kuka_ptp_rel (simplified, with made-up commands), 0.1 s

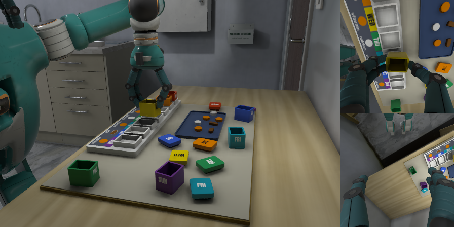R joints 153 54 -77 99 131 -101 -6, 370 -36 307, 0 0 -100, 0 100 0, 126, tips 0 -75 146, 12 74 147, -12 74 147. L joints 115 105 -79 128 -73 86 66, 388 327 92, 1 0 -100, 96 28 1, 41, tips 0 29 145, 12 -29 146, -12 -29 147. Torso joints 383. Base. Camera 923 -162 310, -65 69 -33, 73 68 -3

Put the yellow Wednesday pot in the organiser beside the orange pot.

L: PTP_REL {A1 -1.20, A2 4.67, A3 -0.23, A4 0.66, A5 0.35, A6 -0.54, A7 -1.89}
L: GRIP(26.7)
